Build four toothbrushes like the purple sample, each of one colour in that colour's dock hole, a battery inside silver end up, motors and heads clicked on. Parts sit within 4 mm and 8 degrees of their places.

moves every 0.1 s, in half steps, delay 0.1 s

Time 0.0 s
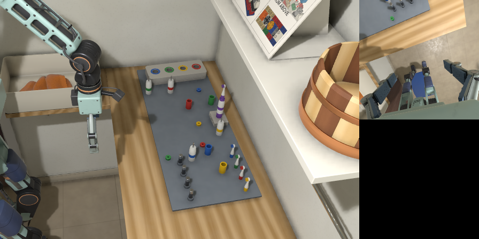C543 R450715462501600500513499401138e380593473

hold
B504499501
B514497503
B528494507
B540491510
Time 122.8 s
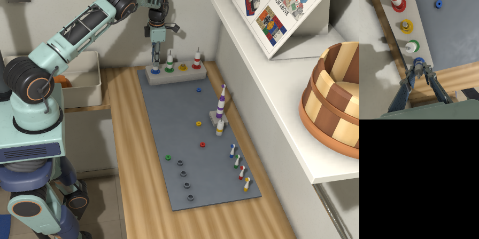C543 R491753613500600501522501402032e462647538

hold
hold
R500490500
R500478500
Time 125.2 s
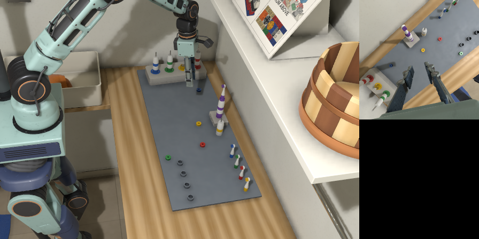C543 R531728548517598494474498403037e463614503

R577520430498520491500
R581526435499518493500
R580534443499516493500
R575542453498514494500
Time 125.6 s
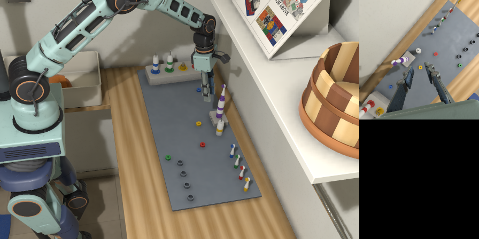C543 R548734533520597490461499408037e471621499

R558550470498510494500
R539554485499508496500
R519546495
R507532499500502497500
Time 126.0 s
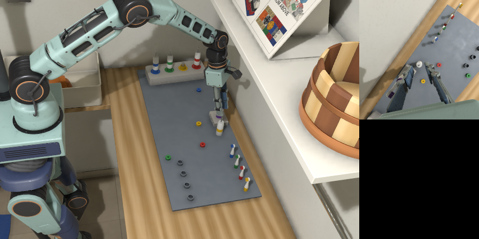C543 R557744528521597488455499411037e476629500

R501516502
R498508501
R500502500
hold
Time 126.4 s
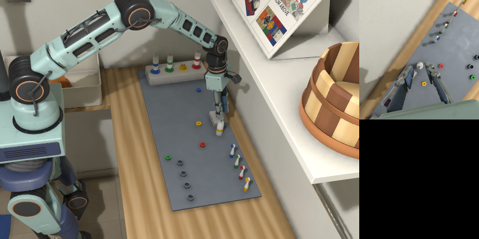C543 R558747528522597488455500411037e478631501

hold
hold
R501508502
R501518502500500497500
R501534502
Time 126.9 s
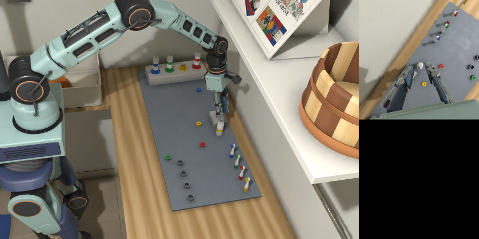C543 R558749529523597488455500411037e478632502

R500546500
R502558499
R502560499
R500550500
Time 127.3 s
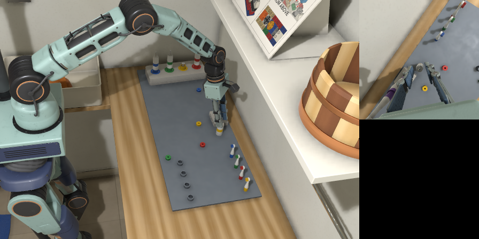C543 R558760528523596488455500411037e481639504

R498534501
R500520500
R500510500
hold
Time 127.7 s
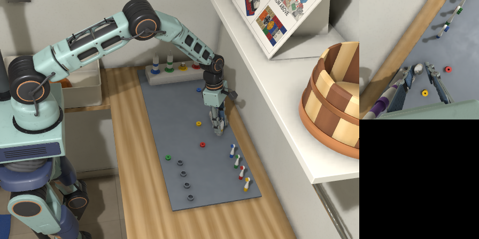C543 R558766529524596488455500411037e482642505

hold
R500498500500500500472
hold
hold
hold
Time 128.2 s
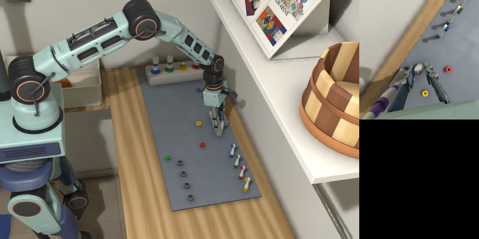C543 R558765529524596488455500411024e482642505

hold
hold
hold
hold
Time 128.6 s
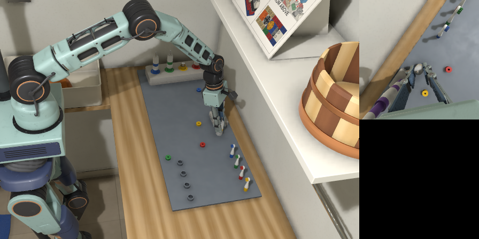C543 R558765529524596488455500411023e482642505

R500490500e501494492
R496478501500498500500
R480464503500494500500
R461458508500492500500
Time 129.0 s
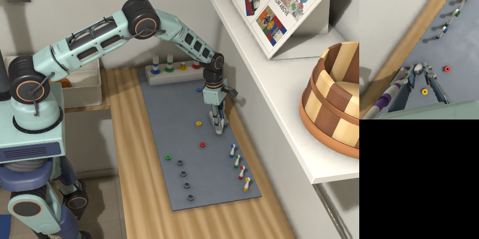C543 R556761529524596489456500410023e481638504

R439454522500488500500
R421456536498484501500
R415460550498480501500
R416464562498478501500
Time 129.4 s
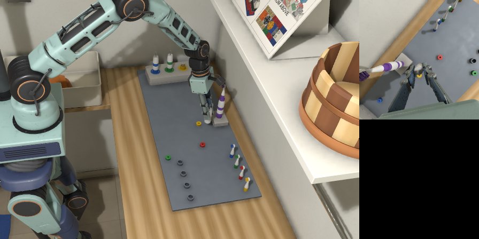C543 R541752536526596492468501405023e470624506

R422466573500476503500
R430468579500474503500
R438470583498472501500e471482515
R443470590500472500500
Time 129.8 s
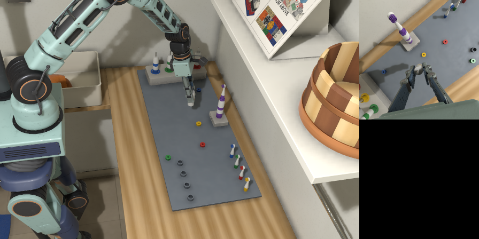C543 R527745551526596496484500401023e463618510

R451472596501472502500
R457474599501470502500
R467476601500470500500
R474478604500470500500
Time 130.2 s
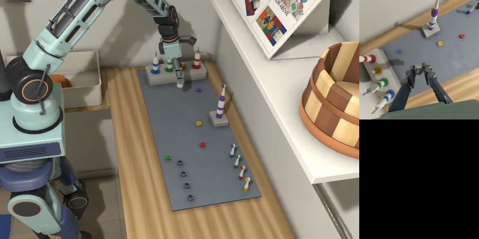C543 R516738575527596502509500400023e458618516

R480480609500472500500
R492484610502472499500
R502490610503474500500
R512496610503476500500
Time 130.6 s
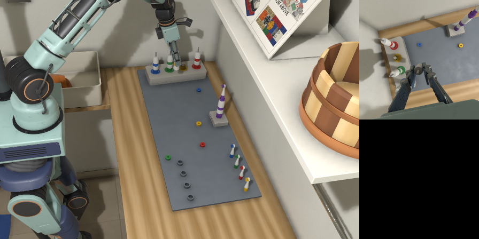C543 R514735599525597507529499404023e460627526

R524510603502478499500
R531522595502480499500
R532536571502484499500
R529544544503488498500
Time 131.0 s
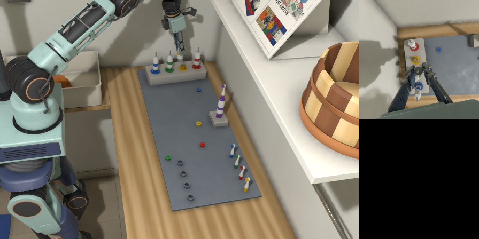C543 R519738617523597510542499409023e463642535

R520542523503492498500
R511530511
R504518505
R500508500
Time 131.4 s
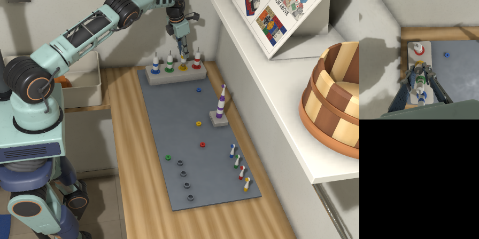C543 R522747622524596512546500411023e464655540

hold
R502500499
hold
hold
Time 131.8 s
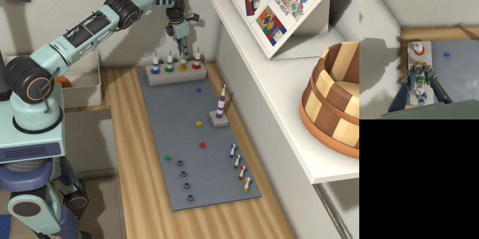C543 R522747622524596512546500411023e464655540

hold
R500502500
R500504500
R500508500
R500510500
R500512500
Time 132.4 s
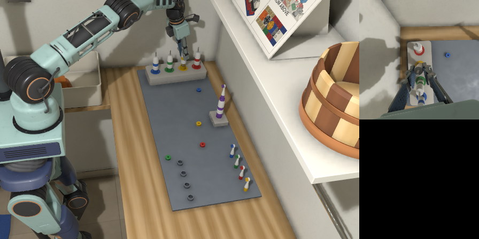C543 R522748622524596512546500411023e464656540

R500512500
hold
hold
hold
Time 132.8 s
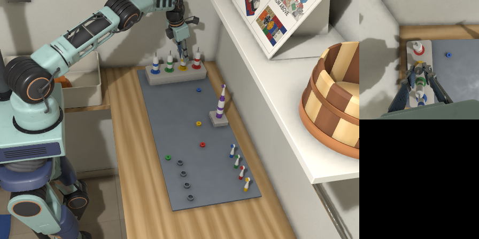C543 R522750622524596512546500411023e464657541

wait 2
R500502500
R500504500
R500506500
R500506500
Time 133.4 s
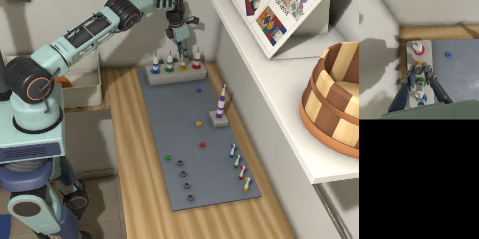C543 R522751622524596512546500411023e464657541

R500508500
R500508500
R500508500
R500510500
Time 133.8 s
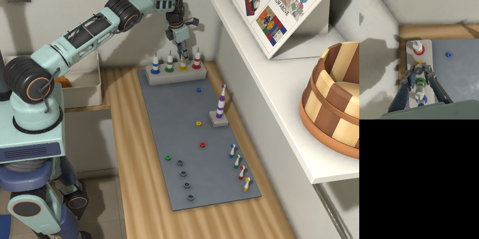C543 R522752622524596512546500411023e464658541

R500514500
R499518498
R499520498e508510494
R499524498e509514495
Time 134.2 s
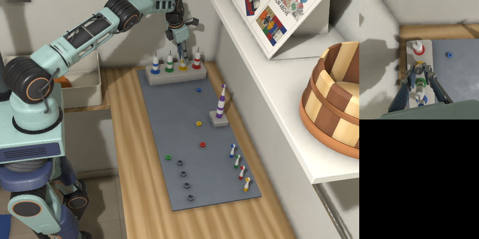C543 R522752622524596513546500411023e465658541

R499528498e504514499
R499530498e501514502
R499532498e502516503
R498536497e502516503
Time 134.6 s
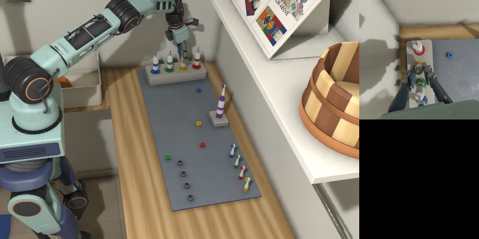C543 R522752622525596513546500411023e465659540

R498540497e502518503
R498542497e501518504
hold
hold
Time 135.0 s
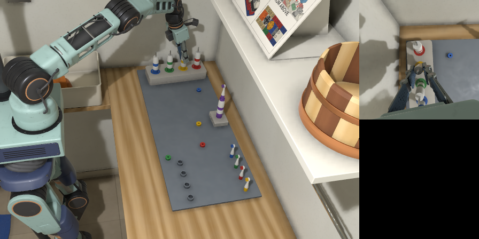C543 R523752622525596513546500411023e465659540

hold
R498522497
R499504498496500505514
R500502500
R501498502
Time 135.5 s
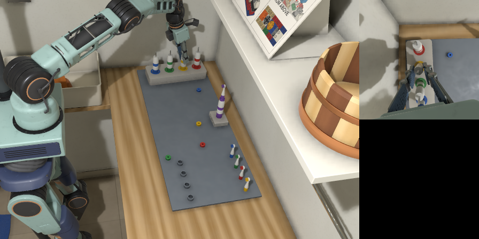C543 R523752622523597512546500411036e465659541

hold
R498498501
R500490500
R500478500
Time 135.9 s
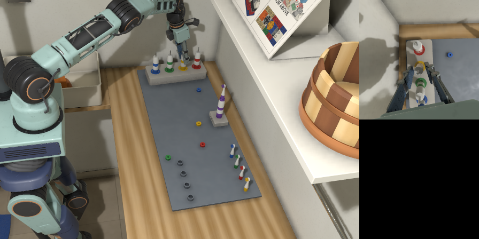C543 R522752622523597512546500411037e465659541

R500460500
R500444500
R500430500
R500428497
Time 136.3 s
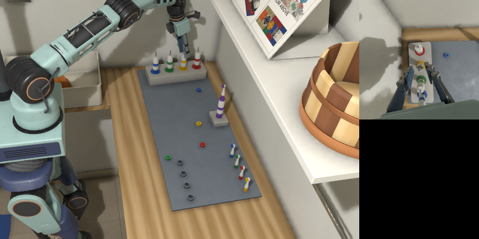C543 R522740622523597512546500411037e464653539

R505440491
R514460482498504501500
R524486466498506501500
R535506450498508504495
